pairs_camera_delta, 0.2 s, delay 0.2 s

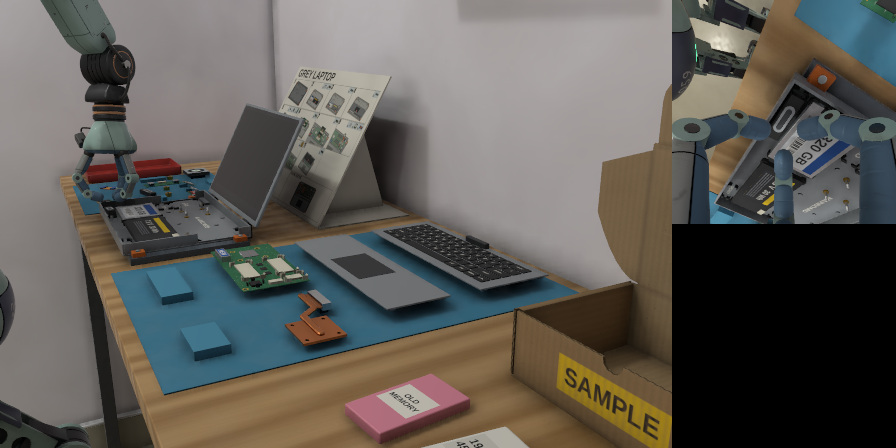R -424 -44 1255, -1 99 11, 90 -4 43, 28, tips 0 -22 133, 19 11 132, -19 11 132. Base. Camera 345, -2 -96 -28

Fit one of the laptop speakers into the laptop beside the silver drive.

position x=+0 y=-5 z=-1 rotation rx=-0.1 ry=+0.1 rz=-0.1 grip=-1 thumb thumb_x=+0 thumb_y=-1 thumb_z=+0 index index_x=+0 index_y=+0 index_z=+0 middle middle_x=+0 middle_y=+0 middle_z=+0 | base forward=+0 left=+0 turn_left=+0.0
